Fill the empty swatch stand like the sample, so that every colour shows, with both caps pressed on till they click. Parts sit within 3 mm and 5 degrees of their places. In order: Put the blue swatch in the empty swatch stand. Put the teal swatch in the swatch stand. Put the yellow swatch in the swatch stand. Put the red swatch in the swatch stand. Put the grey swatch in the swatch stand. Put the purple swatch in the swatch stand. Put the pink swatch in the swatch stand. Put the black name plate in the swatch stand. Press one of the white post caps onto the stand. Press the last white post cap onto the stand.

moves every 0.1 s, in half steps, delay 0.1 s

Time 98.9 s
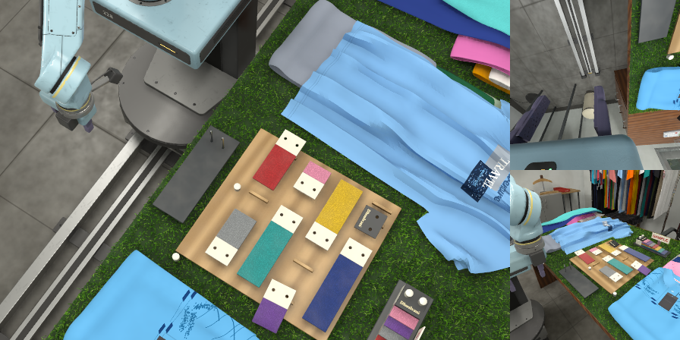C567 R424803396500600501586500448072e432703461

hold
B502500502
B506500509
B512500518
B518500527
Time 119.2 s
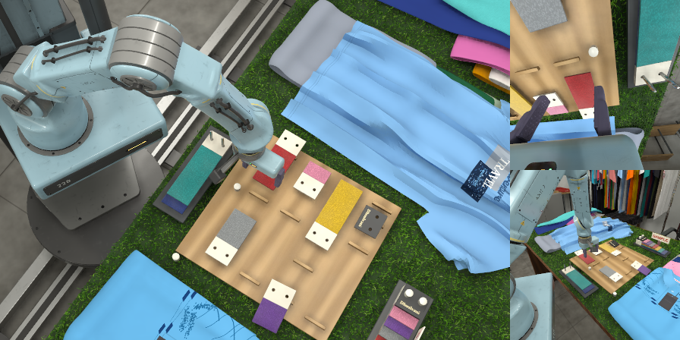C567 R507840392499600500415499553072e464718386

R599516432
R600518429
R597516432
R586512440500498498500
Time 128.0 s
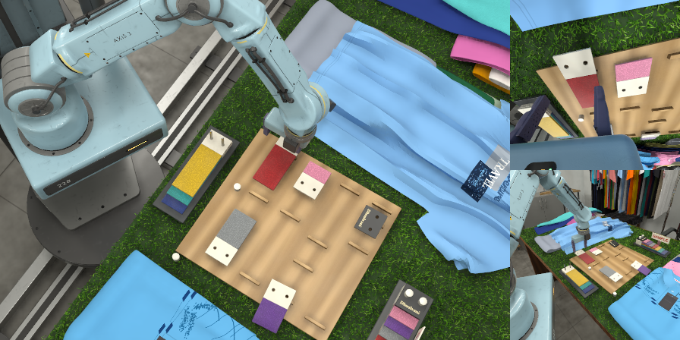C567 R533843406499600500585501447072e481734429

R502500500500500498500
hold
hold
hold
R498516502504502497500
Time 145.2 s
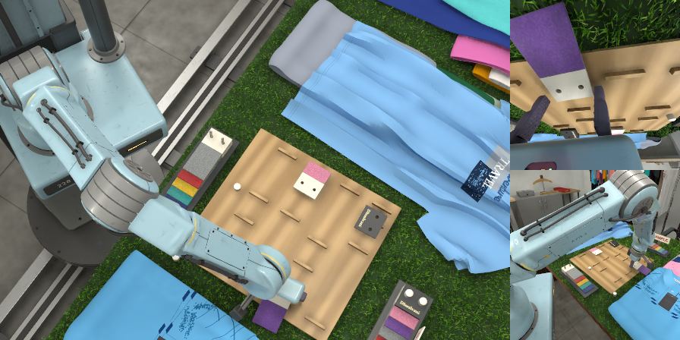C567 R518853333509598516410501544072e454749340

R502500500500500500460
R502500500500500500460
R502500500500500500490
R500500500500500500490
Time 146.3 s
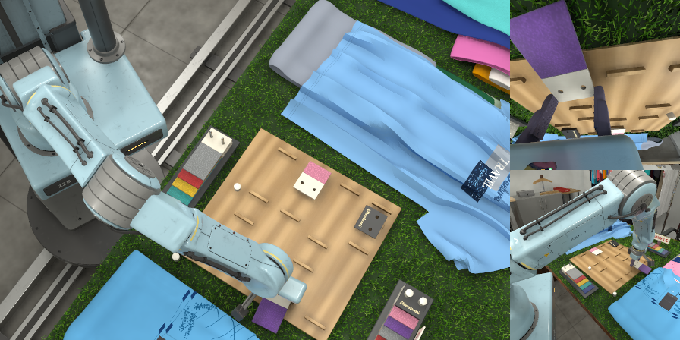C567 R518849332507599512410501544057e454747341

R479424557478502514500
R471450591485502509500
R467484610494504503500
R464502619500504502500
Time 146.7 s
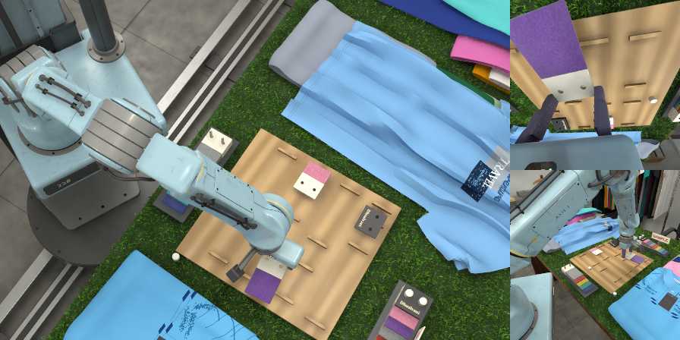C567 R513837347501600500411500545057e456730356

R465502623500504502500
R465502623500504500500
R465504621
R465504621502504500500
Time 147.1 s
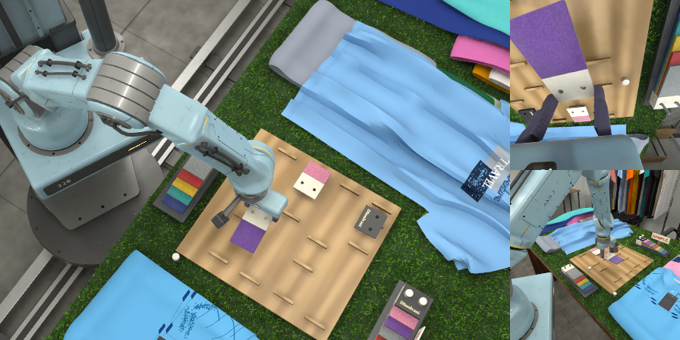C567 R505837373500600500412500548057e458720371

R465502621
R465502621500504502500
R466502617
R471502599500502500500
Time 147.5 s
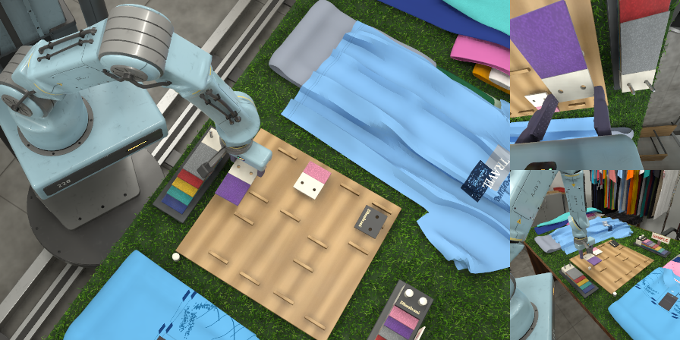C567 R497838399500600500414500551057e461714388

R476502578
R488502541500502500500
hold
hold
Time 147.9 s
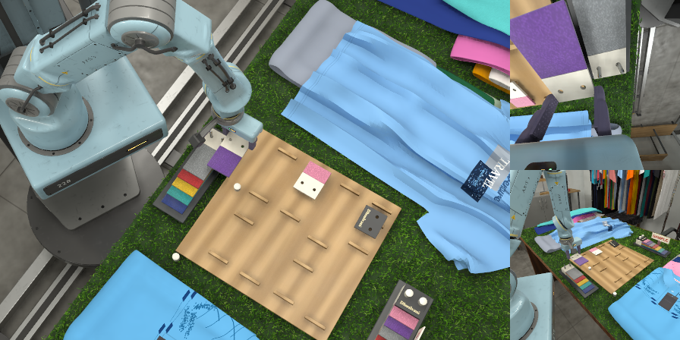C567 R493838413500600500414500552057e462712402

hold
R477502517
R454504534500502500500
R448508535
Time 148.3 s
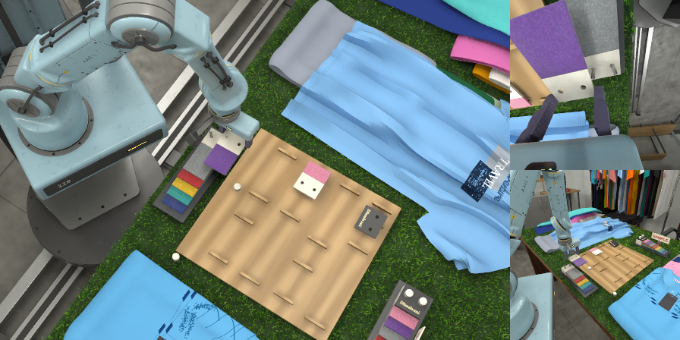C567 R489839415500600500415500552057e462712403

R457514529500502500500
R475518517
R491518506
hold
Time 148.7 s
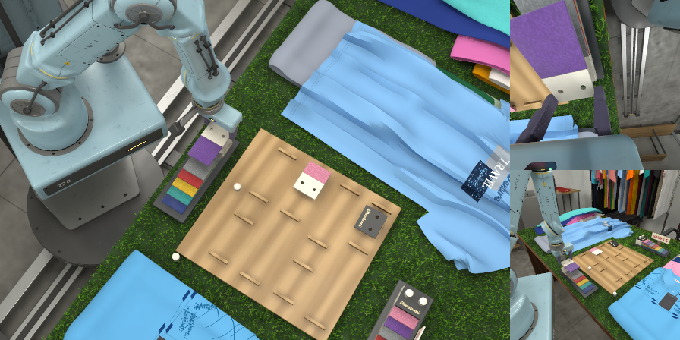C567 R481842420500600500415500553057e462711412

R500504500
hold
hold
R500514502
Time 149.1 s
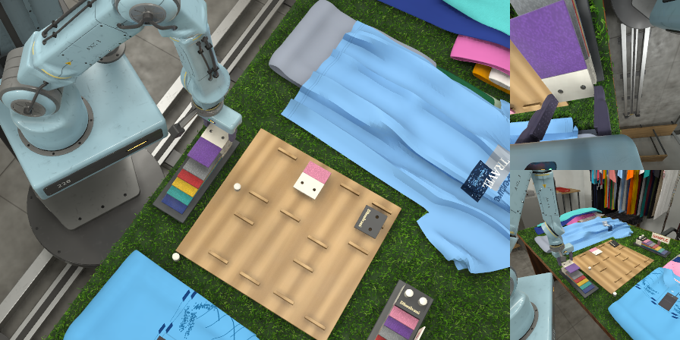C567 R481843420500600500415500553057e463712413

R500526502
R500528500
R500522500500498500510
R500512500
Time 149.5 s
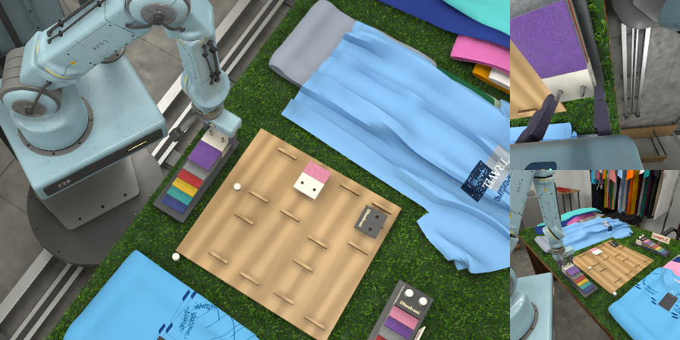C567 R481848420500600500415500553057e467716415

hold
hold
hold
hold
R496474503500500500505
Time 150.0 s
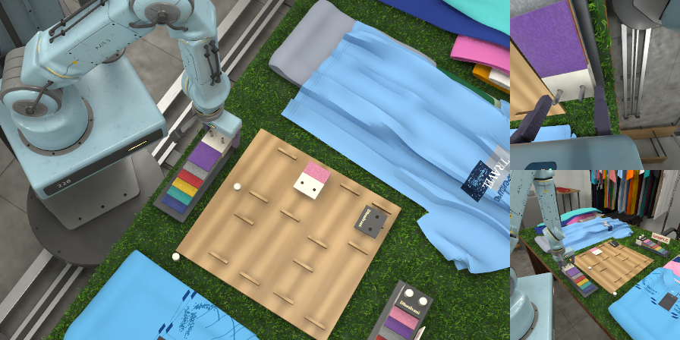C567 R481849420500600500415500553067e468717416

R500448502
R529446484
R569460466
R597486453
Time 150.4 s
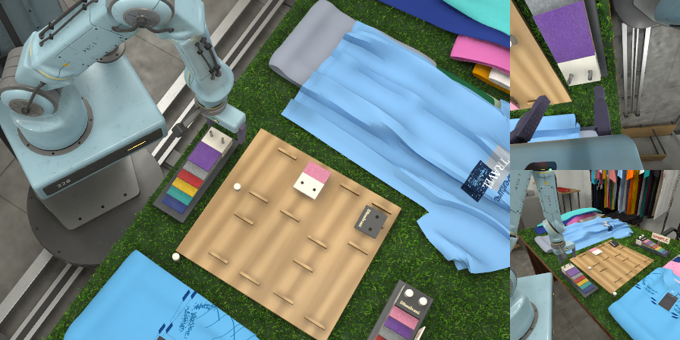C567 R486839418500600500415500553072e462711410

R606510447
R608524446
R612524446e546558454
R610522446500498500500e545560461
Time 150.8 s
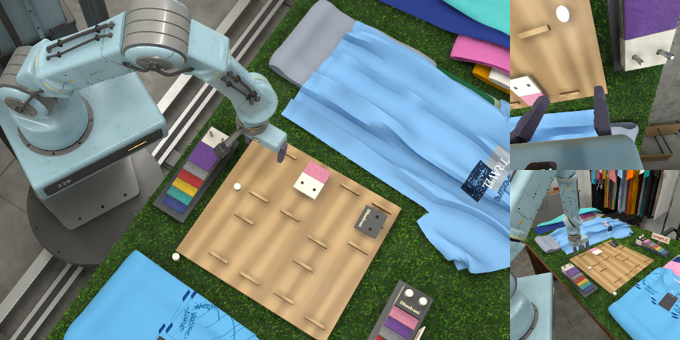C567 R509841407499600500415500553072e468718396

R608522446
R589518456
R567514467500500498500
R537508483
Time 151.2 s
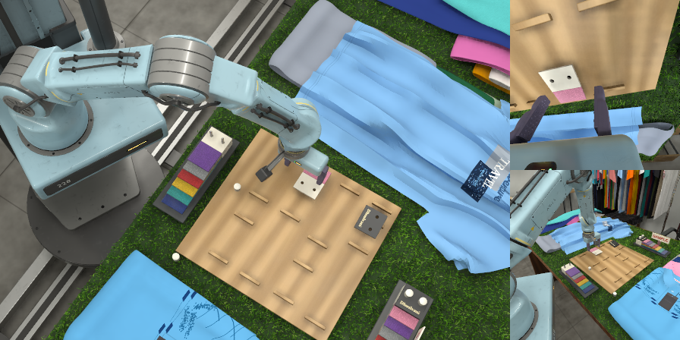C567 R530845397499600500415499552072e477732388

hold
hold
R500500500
R500502500
R502512500
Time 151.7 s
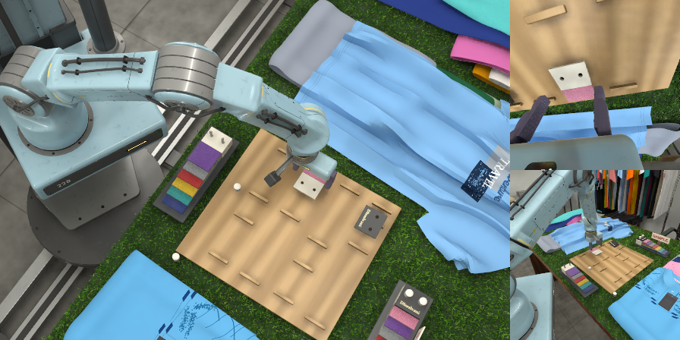C567 R533846396500600500415500552072e478735386

R504524499
R506532499
R504530499
R504522499
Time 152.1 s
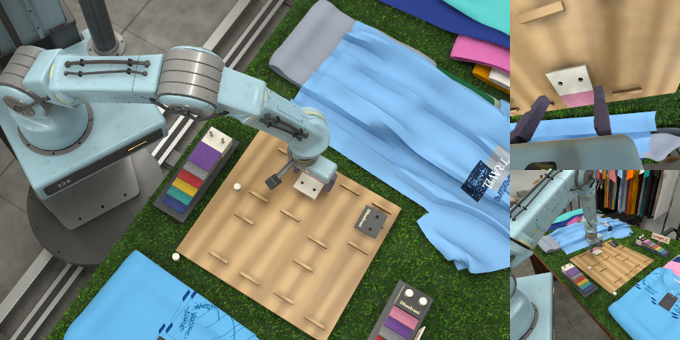C567 R534850395500600500415500552072e480738386

R504514499500500500460
R504506499500500500460
R502502498500500500460
R502500498500500500460
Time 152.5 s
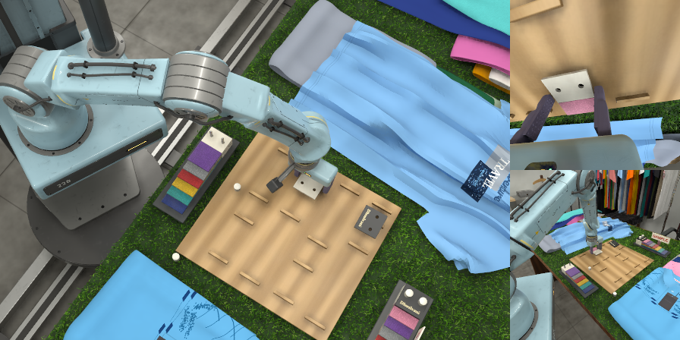C567 R535854395500600500415500552059e482741386

R502500500500500500490
R500500500500500500490
R500500500500500500490
R500500500
hold
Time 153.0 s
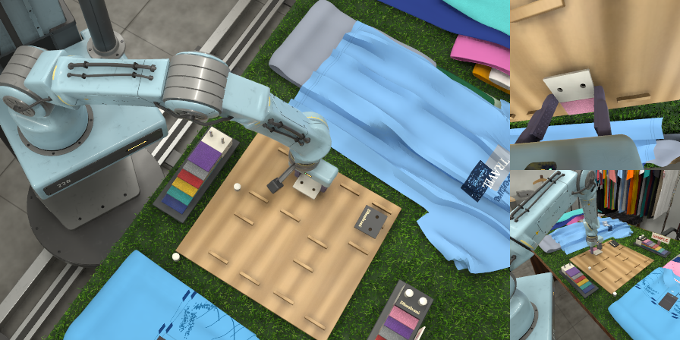C567 R535854395500600500415500552057e482741386

hold
R500470500
R498438500500504500500
R488410502500520500500
R478404502500540500500
